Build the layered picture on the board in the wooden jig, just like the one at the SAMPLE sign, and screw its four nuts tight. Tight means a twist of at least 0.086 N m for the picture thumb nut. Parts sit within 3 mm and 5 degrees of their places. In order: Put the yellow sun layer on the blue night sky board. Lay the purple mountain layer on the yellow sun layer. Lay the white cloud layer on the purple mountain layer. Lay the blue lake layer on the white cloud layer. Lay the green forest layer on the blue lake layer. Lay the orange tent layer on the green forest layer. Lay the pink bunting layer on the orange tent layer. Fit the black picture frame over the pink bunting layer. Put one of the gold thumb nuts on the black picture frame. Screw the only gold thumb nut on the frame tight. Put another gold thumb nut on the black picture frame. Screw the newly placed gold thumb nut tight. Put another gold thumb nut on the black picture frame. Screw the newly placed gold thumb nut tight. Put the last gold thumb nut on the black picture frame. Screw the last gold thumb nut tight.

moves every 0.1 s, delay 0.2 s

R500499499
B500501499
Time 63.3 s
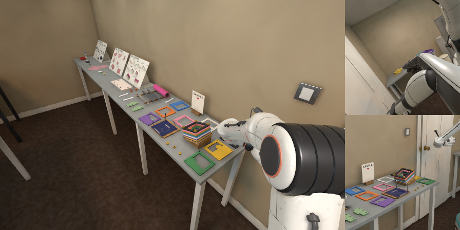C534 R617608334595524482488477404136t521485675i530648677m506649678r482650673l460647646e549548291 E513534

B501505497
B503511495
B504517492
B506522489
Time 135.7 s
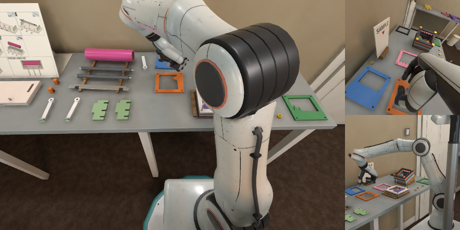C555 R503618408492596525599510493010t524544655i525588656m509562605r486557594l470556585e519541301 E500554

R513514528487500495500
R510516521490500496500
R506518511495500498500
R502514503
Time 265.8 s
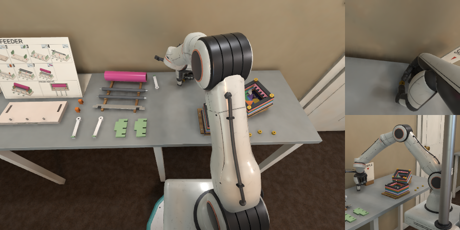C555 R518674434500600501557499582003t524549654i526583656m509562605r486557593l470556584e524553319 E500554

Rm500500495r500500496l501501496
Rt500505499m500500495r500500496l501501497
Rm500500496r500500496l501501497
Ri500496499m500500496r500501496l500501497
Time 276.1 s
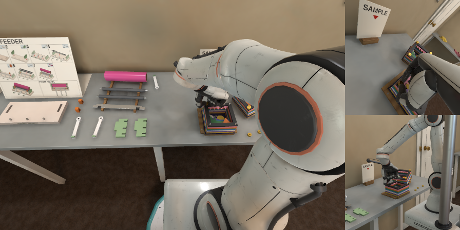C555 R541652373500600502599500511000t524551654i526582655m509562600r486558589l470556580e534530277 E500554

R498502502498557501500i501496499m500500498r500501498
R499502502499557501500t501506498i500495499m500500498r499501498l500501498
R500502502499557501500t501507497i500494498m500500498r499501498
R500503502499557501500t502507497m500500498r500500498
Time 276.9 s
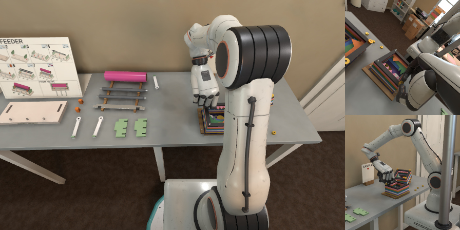C555 R539652374502600500494500400000t524551654i526582655m509562594r486559584l469558576e536546313 E500554

R502502500501538501500t500499500i500501500
R502502500501521501500t500498500
R502501500501503502500t501497500i500502500
R501500499501482502500t500497500i499503500
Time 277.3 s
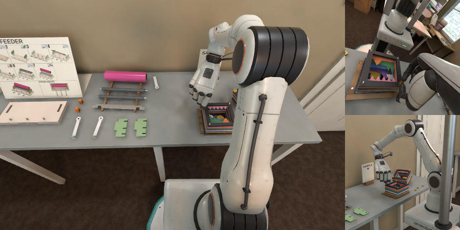C555 R539653374501600500451500413001t524550654i526583655m509562595r486559585l469558577e543546313 E500554

R500500499500465501500
R499500499500453500500
R499499498500446499500
R499499497500443498500
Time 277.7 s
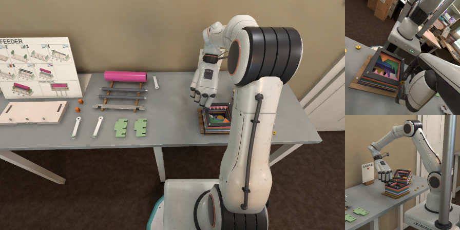C555 R540653374499600501505501400005t524548654i525586655m509562595r486559585l469558577e538546313 E500554

R500499497500443498500m500500503r500499503l501500502
R501498497500443498500t500499501i500500501
R501498497500443498500m500500503r500501504l500500502
R501498498500443499500i500500501m500500503r500500503l500500502
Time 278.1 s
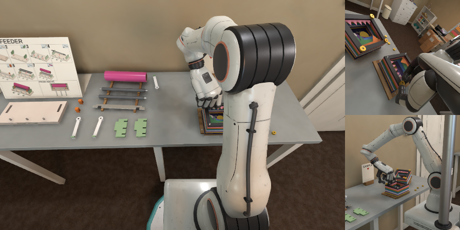C555 R540653373499600501573501432006t524547654i525586656m509562598r486558587l469558579e530540302 E500554

R502499498500442499500m500500503r500500503l500500502
R502498498501444499500m499500503r500500503l500500502
R502498498501446499500t501501500m499500505r500499503l501498504
R502498498501449499500t501503499i501497499m500500503r500499501l501498502
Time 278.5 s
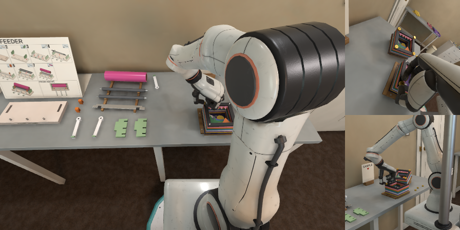C555 R541653373500600499597501523006t524547655i525587657m509562602r486559592l469557582e533532282 E500554

R502499499501452500500t500502500i500497500m500500503r500499501l501499502
R502499500502458501500t500504500i500495500
R502499500502465501500i500496500
R502499500502479500500t500499500i500499500
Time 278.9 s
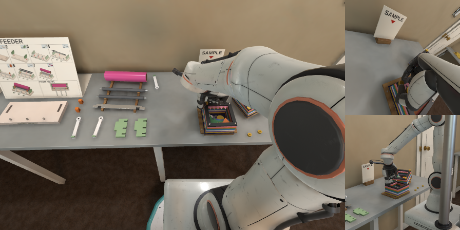C555 R542653373500600499566501576002t524549655i525584657m509562605r486557593l470556584e538529263 E500554

R501499500t500502498i501496497m500500499r500500499l500500499
R500499499501510500500t501507496i502492495m500500496r500500496l500500496
R499499498500525501500t501512495i502488494m500500495l501501496
R498500498500537501500t501508497i501492497m500500495r500500496l501501496
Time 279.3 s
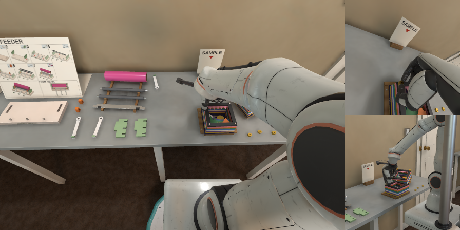C555 R542653373500600500555500583000t525551653i526582656m509561604r486557592l470556583e539529260 E500554

R497501499500544500500t501509496i501490496m500500495r500500496l501501497
R497501500499548499500m500500496r500500496l500501497
R497501500499552500500t502511495i502489495m500500496r500501496l500501497
R497502501499554500500m500500496r499501496l500501497
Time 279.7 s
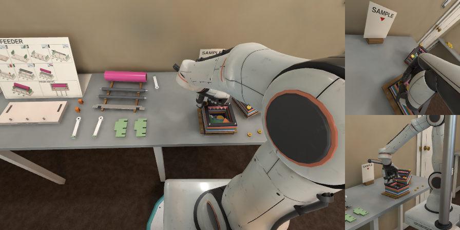C555 R541652373500600501594500533000t524551654i526581656m509562597r486557586l470557578e535530275 E500554

R498502501499556501500m500500496r499501496l500501497
R498502502499556501500t502510496i502490495m500501496r499501497l500501497
R499502503499557501500t502509496i502491496m500501497r500502497
R500502503499558501500m500502498l500501498
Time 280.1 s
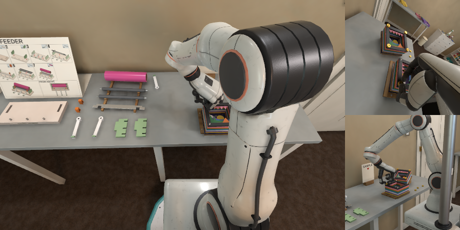C555 R540652373501600502587500452000t524551654i526581656m509562592r486558582l469559574e530537297 E500554

R501502503499556502500t502508496i501491496m500501498r500502498
R502503503500557502500t502507497i501492496m500501499
R502503503500557502500
R503502503500553502500t501504499i501496499
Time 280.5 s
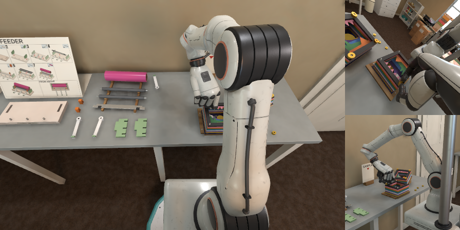C555 R539652374502600500507500400000t524551654i526582656m509564589r486561579l469560572e535545312 E500554

R503502501501546502500t500500501i500500501r500499500
R503502500501532501500t500499500i500501500
R503502500501515502500t500498500
Rt501497500i500503500
